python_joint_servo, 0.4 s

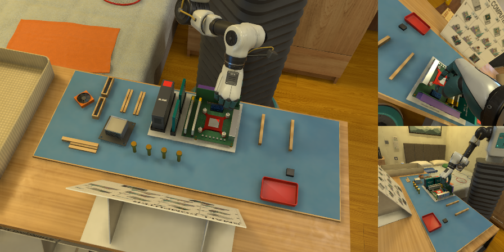R joints -2 24 120 3 -96 46, 382 -367 110, -11 8 -99, 76 -64 -14, 6, tips 15 32 124, 15 61 125, 6 44 74, -10 40 65, -21 39 59. Torso joints 454. Base. Camera 967 -887 1113, -47 30 -83, 47 88 5
arm.servo_j([-0.034, 0.423, 2.086, 0.061, -1.675, 0.806])
arm.gripper.move(0.006)
arm.move_thumb(0.015, 0.032, 0.124)
arm.move_index(0.015, 0.061, 0.125)
arm.move_middle(0.006, 0.044, 0.074)
arm.move_ring(-0.010, 0.040, 0.065)
arm.move_little(-0.021, 0.039, 0.059)
torso.move(0.454)
base.move(0.000, 0.000, 0.000)

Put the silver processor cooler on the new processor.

arm.servo_j([-0.023, 0.435, 2.099, 0.076, -1.699, 0.810])
arm.gripper.move(0.007)
arm.move_index(0.015, 0.063, 0.126)
arm.move_ring(-0.010, 0.040, 0.066)
base.move(0.000, 0.000, 0.001)
